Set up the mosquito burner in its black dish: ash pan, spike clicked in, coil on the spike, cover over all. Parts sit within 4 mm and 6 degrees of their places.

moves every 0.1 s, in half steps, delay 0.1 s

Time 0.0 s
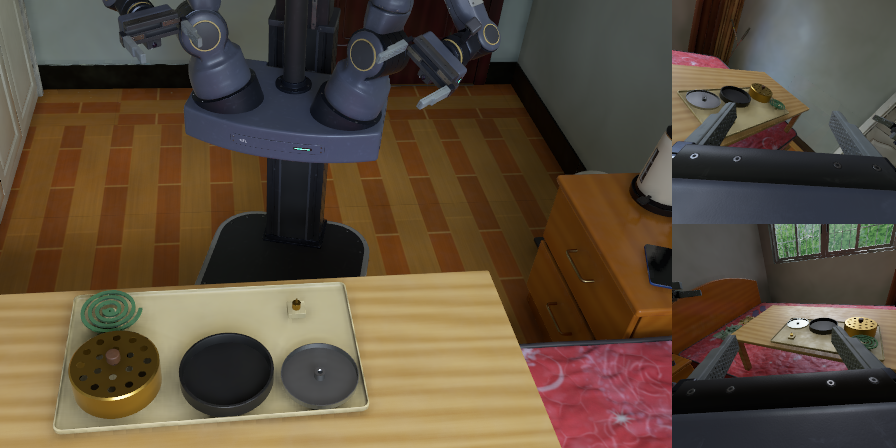C541 R432681587557507418418505443110e436612656 L541676561427507432435462566110e549613638

hold
B505499500
B518496500
B531493500
B536492500
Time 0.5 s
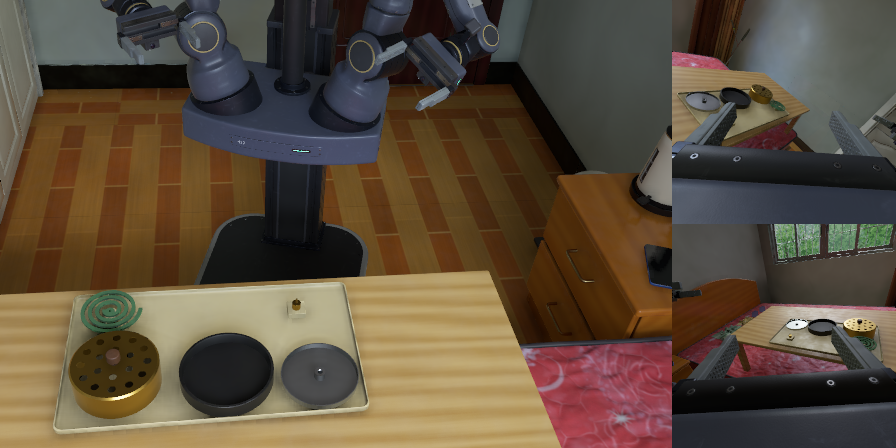C541 R430681584557507418418504443110e435612653 L540676558427506432435462566110e548613636

B529494500
B515497500
hold
hold
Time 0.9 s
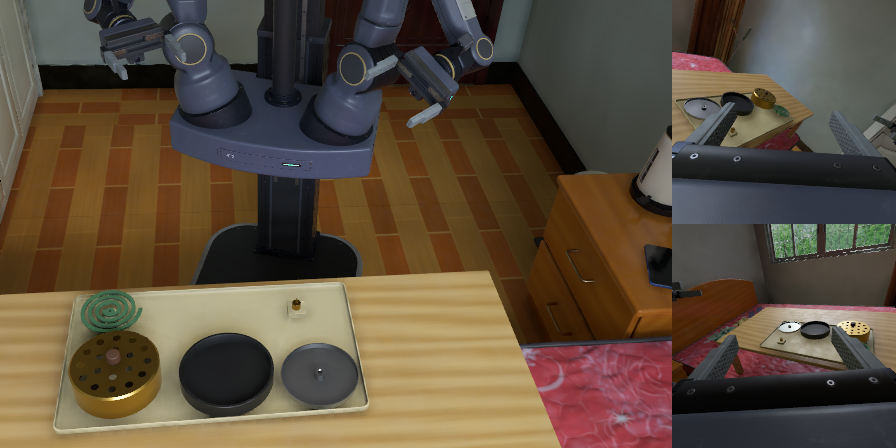C541 R426682572557507418418505443110e431612641 L535676546427507432435462566110e544613624

hold
hold
hold
hold
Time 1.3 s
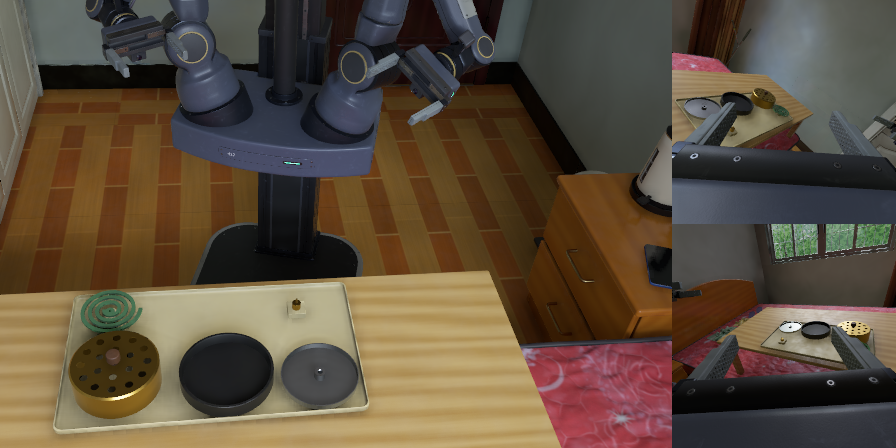C541 R426681573557507418418505443110e431612642 L536676547427507432435462566110e544613624

hold
R499508484503500502500 L496510485502500497497
R497518466507500505500 L490522466506498492489
R495528445510498510500 L482534443508496489500
R494538427513498512500 L476546427510494483481
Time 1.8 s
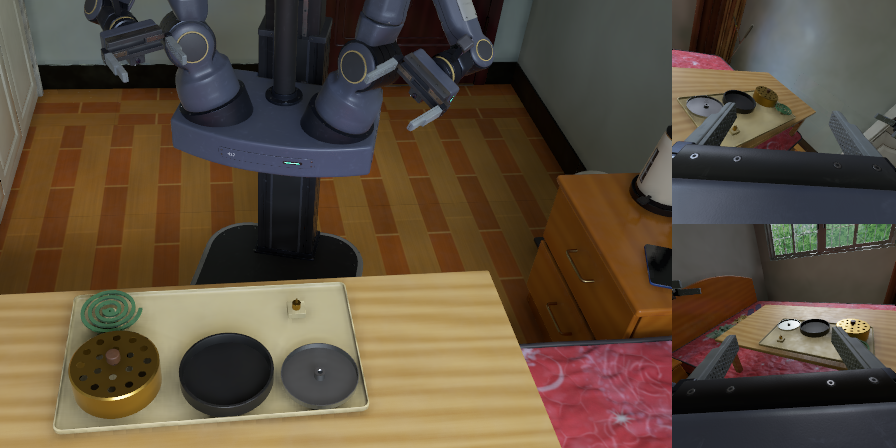C541 R426683570557510419418505443110e428612642 L535678544428510432434463565110e546613623

R493544414515498513500 L476554414512494479500
R492548408517498514497 L476558409512494479492
R492548408517498514500 L475558411512494479500
R492548408518498516496 L474558410513494478492
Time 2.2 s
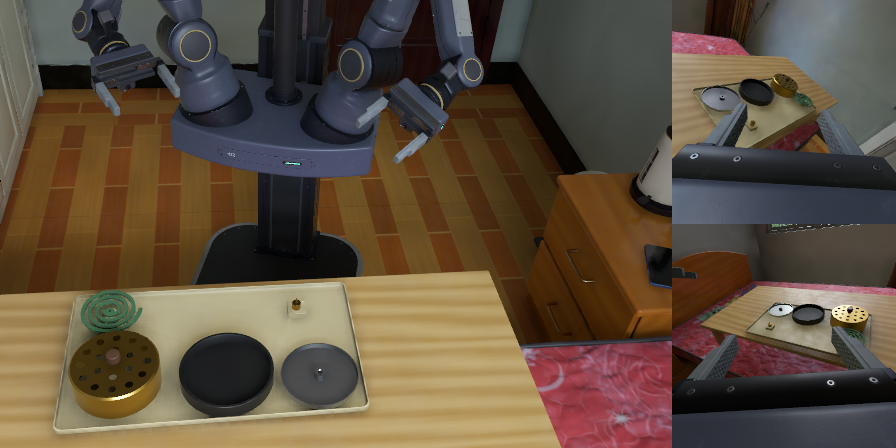C541 R425692552557524422419503441110e412614637 L530690526433525431427467559083e556615615

R491548410518498516500 L475556411513492478500
R491548410518498516500 L476556409513492478492
R492548408517500514500 L476558409513494478500
R491546410517500514500 L478556410512494479492
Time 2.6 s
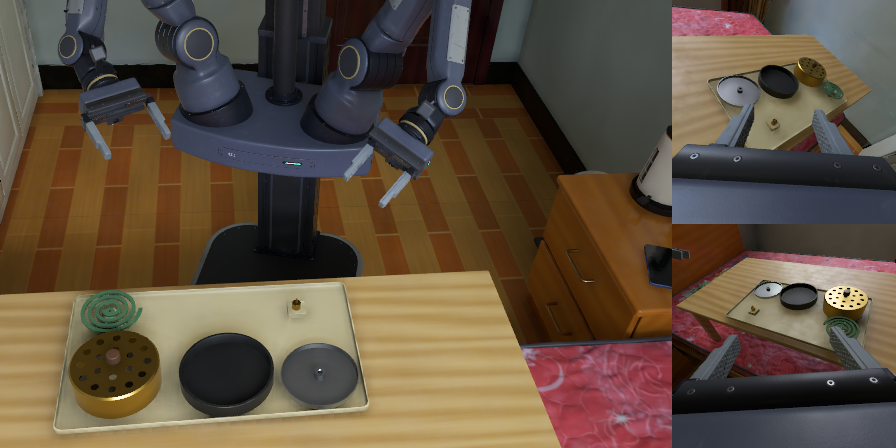C541 R423703532556541428420502440106e395619624 L524702506441543431419473553067e566620599

R490546411517498514500 L478554413512492479500
R490546411517498514497 L478556413512492479492
R490546411518498516500 L477554412512494479500
R491546410517498517500 L478556410512494479491
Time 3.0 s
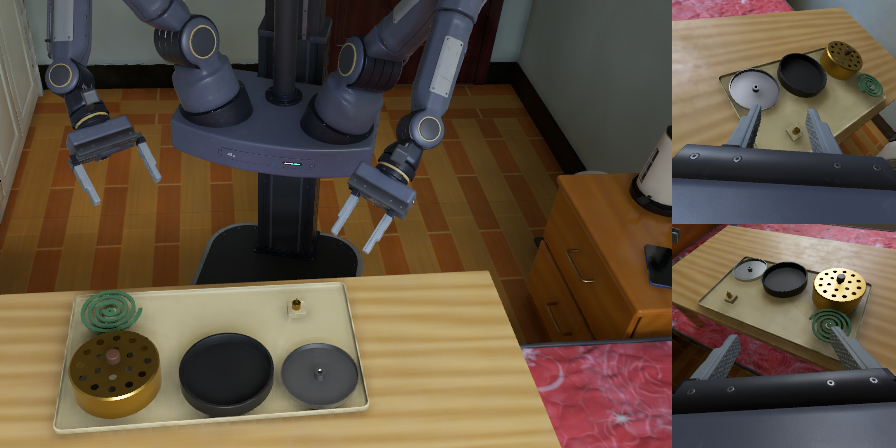C541 R422714512552555434421502439106e386627607 L519715486452558434414481547051e568628579

R491546410516498516500 L478554410512492479500
R491546410517498514497 L478556410513492478492
R490546411517498514500 L476554409513494478500
R492548418517500514500 L480554414512494479496
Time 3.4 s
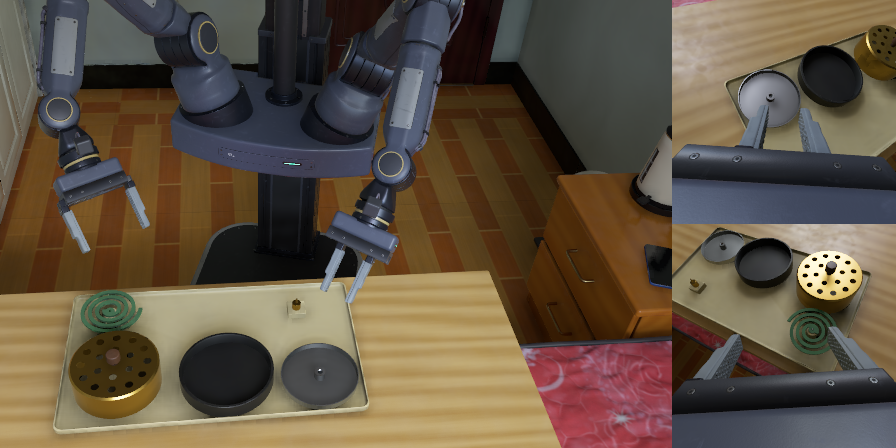C541 R420724491546569444422501437101e392634585 L514728467465571439409490541034e546633559

R493558434513500512500 L484564430508494481500
R495564455509500509500 L488568452505496486500
R496558478504500505500 L493560475503498492500
R500540493 L500544493
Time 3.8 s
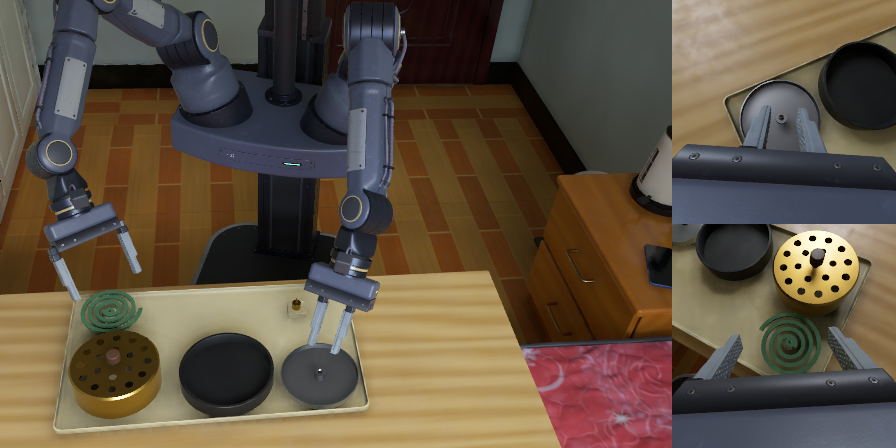C541 R418737476540578452423501436101e400644568 L510741451476579443407499538030e523645546

R500516503 L504522501
R502504504 L503508502500500500500
L500498503
hold
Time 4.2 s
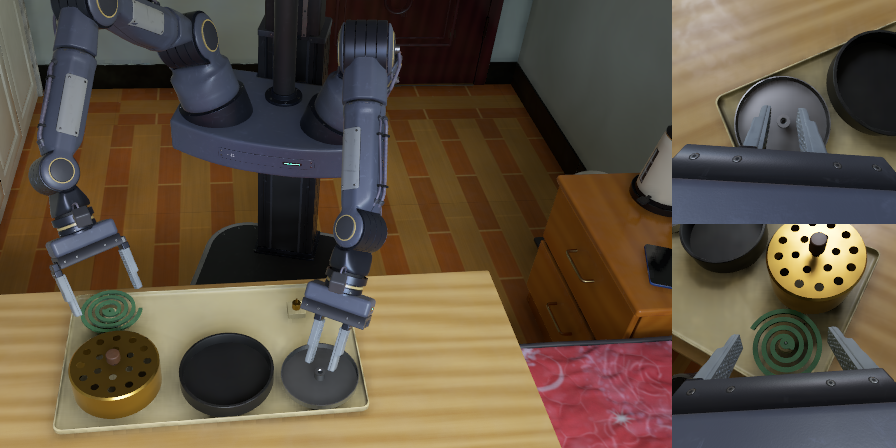C541 R418742475540578452423500436101e400648566 L510748450477579444407500537030e523650543

hold
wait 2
R500496503 L502498504
hold
R500498503
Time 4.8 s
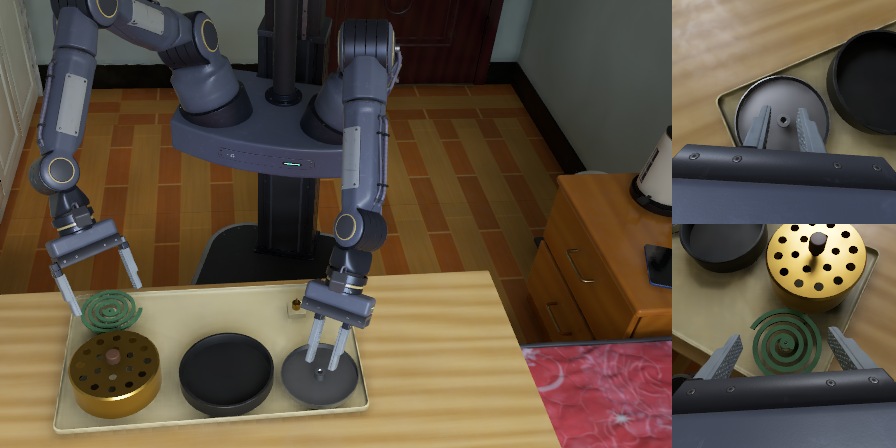C541 R418742476540578452423500437101e400648566 L510747450477580444407500537030e523649543

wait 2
L497514500
L496528499
L498532499
L500526500
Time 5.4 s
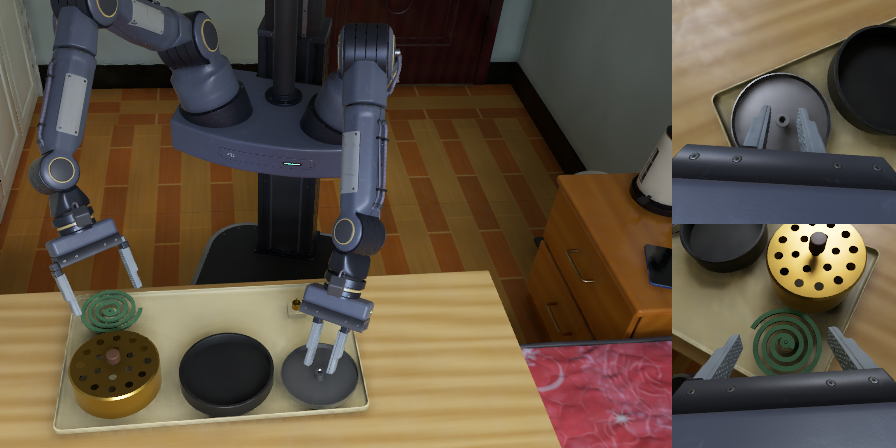C541 R418742476540578452423500437101e400648566 L510751450477580444407500537030e523651542

L500516503500500500500
hold
hold
L500498503500500500470
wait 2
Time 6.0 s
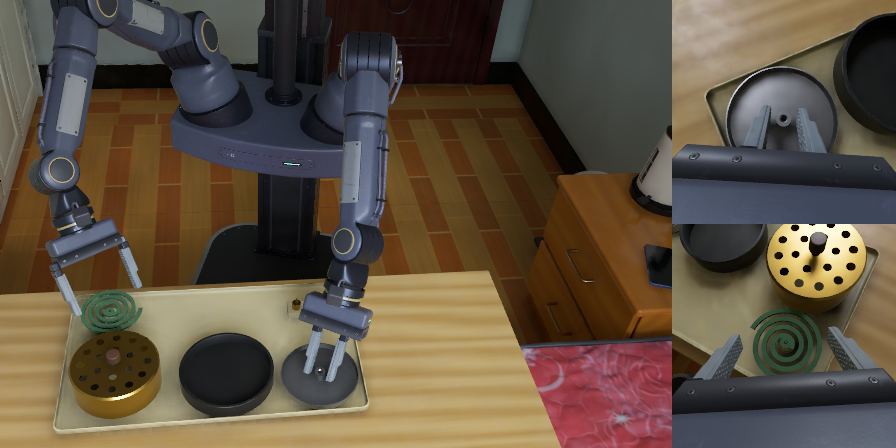C541 R418742476540578452423500437101e400648566 L510755450478580444407500537030e524654540

hold
hold
hold
hold
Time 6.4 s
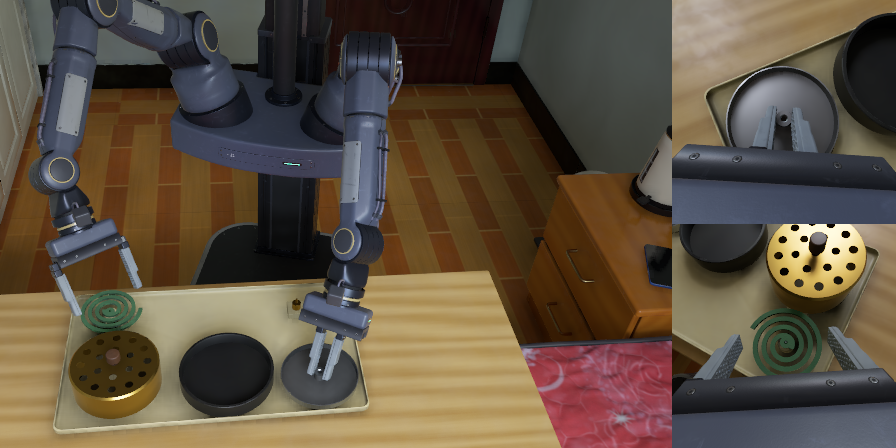C541 R418742476540578452423500437101e400648566 L510755450478580444407500537017e524654540

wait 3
L500482500
L500464500
L502450501
L495446504
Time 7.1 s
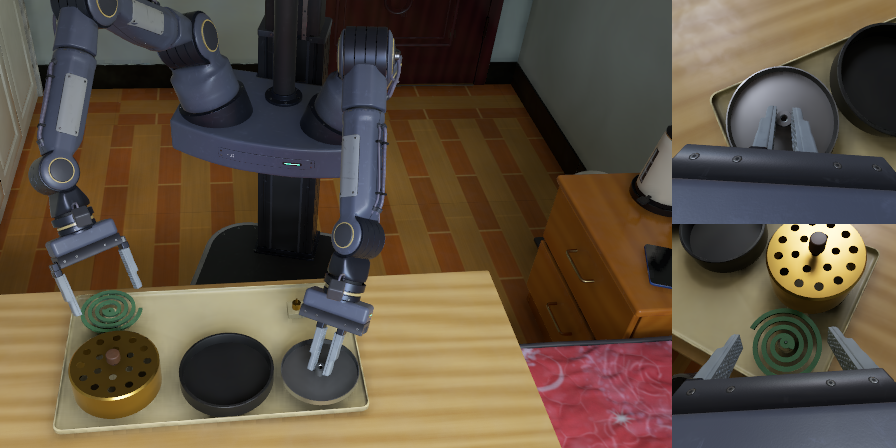C541 R418742476540578452423500437101e400648566 L510750450477580444407500537017e523652541

L470456501
L440470499
L415486496
L406494494
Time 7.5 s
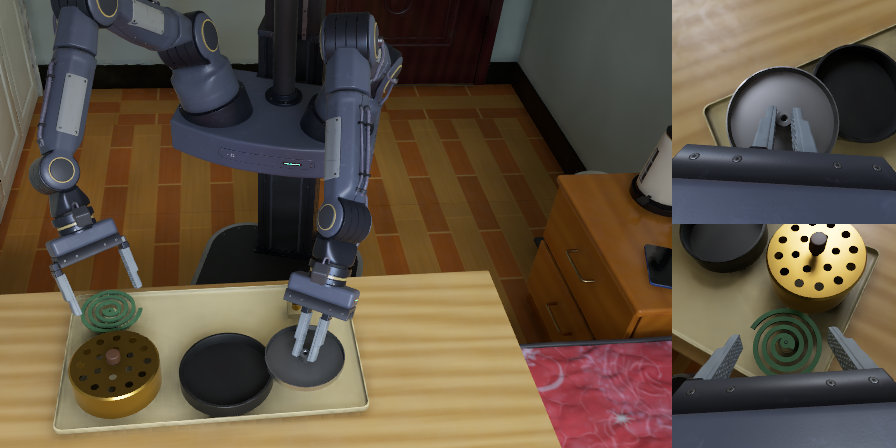C541 R418742476540578452423500437101e400648566 L501742449477580444407500537017e516648545

L400498495
L404498497
L411502498
L424508497
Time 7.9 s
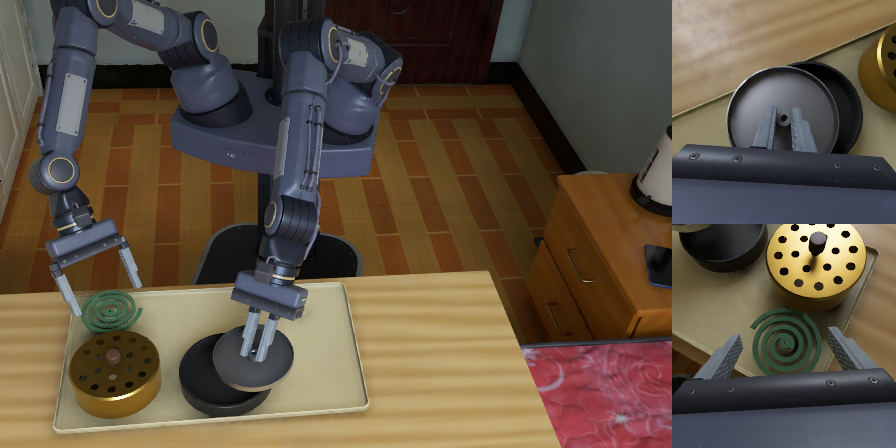C541 R418742476540578452423500437101e400647566 L479742448478580444407500537017e499653548

L451518500
L482522502
L499514502
hold
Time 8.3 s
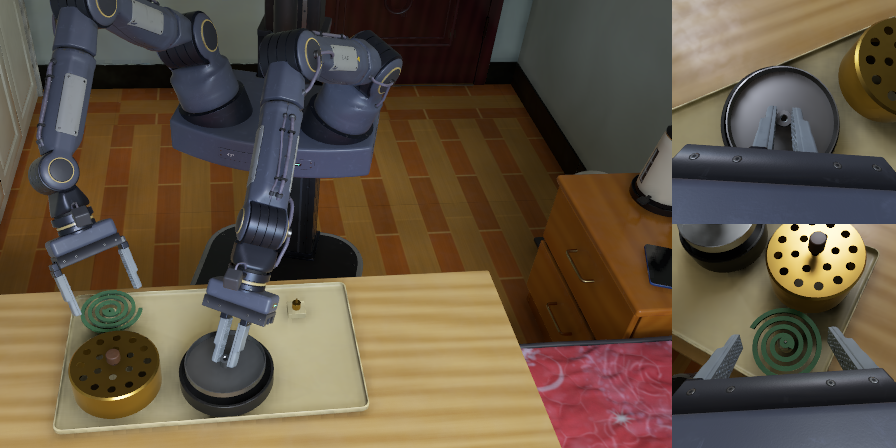C541 R418742476540578452423500437101e400647566 L470746447478580444407500537017e491660548

hold
hold
L502506501
L504516501
L504522501
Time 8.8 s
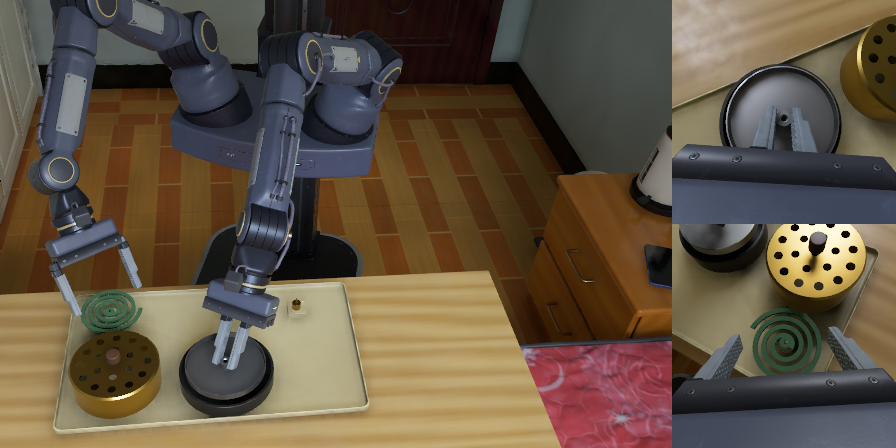C541 R418742476540578452423500437101e400647566 L471748447478580444407500537017e491660548

L503522502
L502518501
L500512503500500500513
L500504503
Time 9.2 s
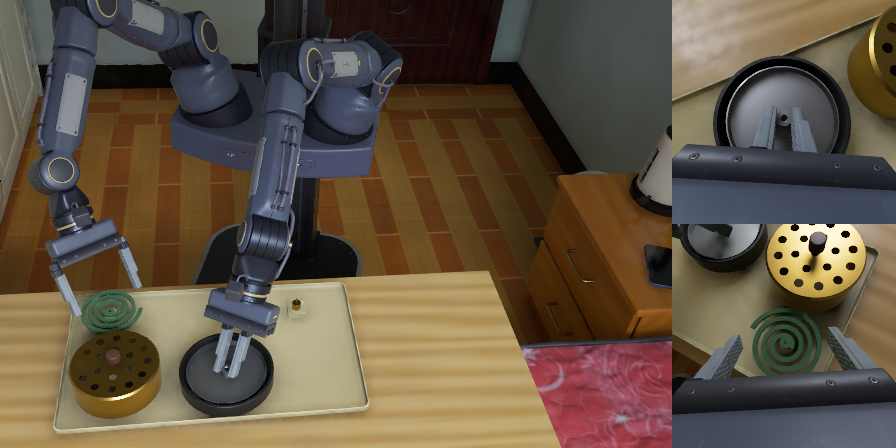C541 R418742476540578452423500437101e400647566 L471753447478580444407500537017e492663546

hold
hold
hold
hold
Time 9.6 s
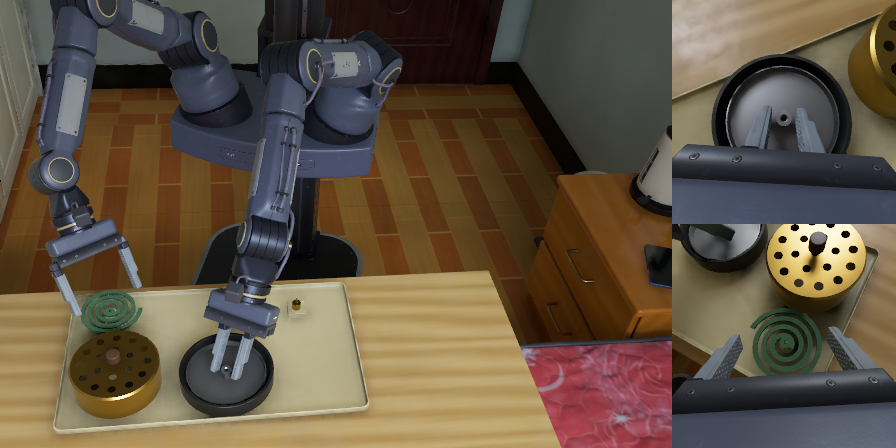C541 R418742476540578452423500437101e400647566 L471753447478580444407500537030e492663546

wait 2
L502482501
L504464505
L513448519
L528446537500502500500
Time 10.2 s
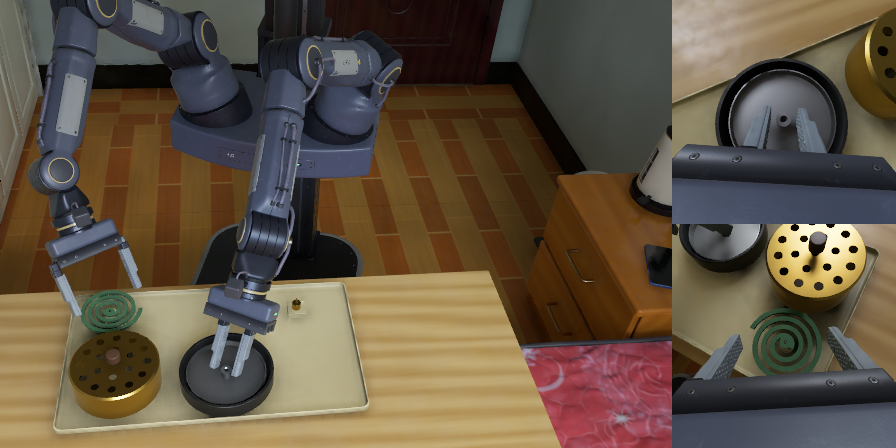C541 R418742476540578452423500437101e400648566 L471749448478580444407500537030e492661547

L543462557500504500500
L554486576500504500497
L558498583500504500500
L560500585500504500496
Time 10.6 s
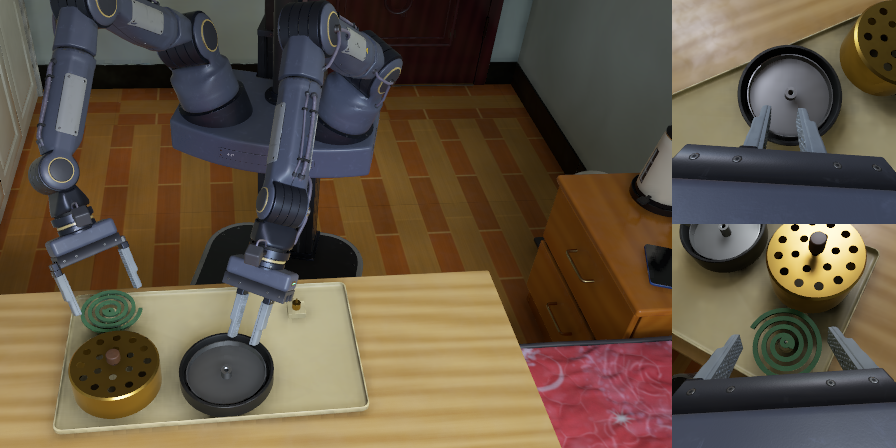C541 R418742476540578452423500437101e400648566 L479742459476580444408500539030e501646553

L560500585502504501500
L558500583502504501500
L553500580500504500500
L548502571
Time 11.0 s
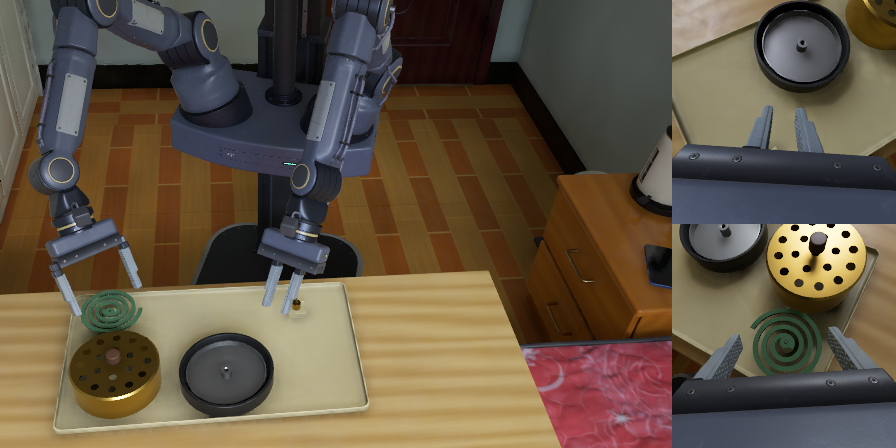C541 R418742476540578452423500437101e400648566 L491742477475579445409500542026e524634556

L531512547500502500500
L514520522502502501500
L504516508
hold
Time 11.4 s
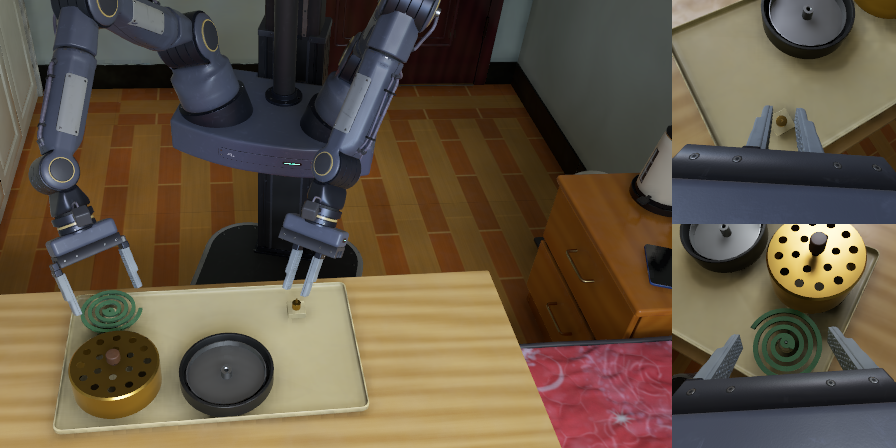C541 R418742476540578452423500437101e400648566 L498744487474579445410500543026e541634557

L500498503
hold
L502500501500500500486
L500508497
